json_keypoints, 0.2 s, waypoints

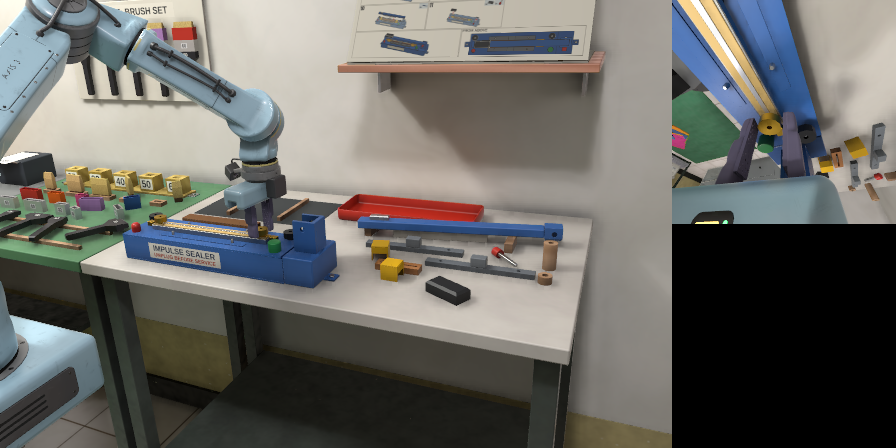R 567 -132 80, 0 0 -100, 99 -16 0, 30. Base. Camera -286 -693 454, 84 41 -35, 42 -90 -5
{"arm": {"points": [567.0, -131.9, 199.9, 542.2, -128.1, 79.9, 591.5, -136.1, 79.8]}, "base": [0.0, 0.0, 0.000]}

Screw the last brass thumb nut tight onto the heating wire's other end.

{"arm": {"points": [565.3, -123.8, 199.9, 541.9, -132.6, 79.9, 588.6, -115.3, 79.8]}, "base": [0.0, -0.6, 0.000]}
